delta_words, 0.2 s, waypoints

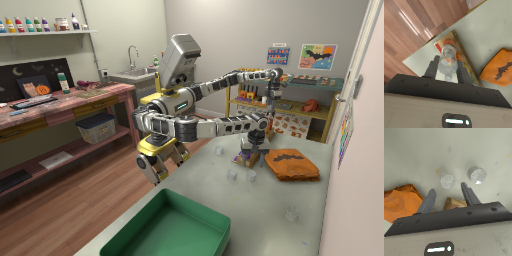R 249 546 703, 0 100 0, -100 -1 10, 61. L 469 452 1134, -1 100 -1, 16 0 -99, 40. Base. Camera 632, -2 45 89, 100 4 0

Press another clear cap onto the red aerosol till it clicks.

R down 20 near 2 tipaway 0 L right 6 down 42 near 2 tipaway 1 tipright 1 close 5 B500500500
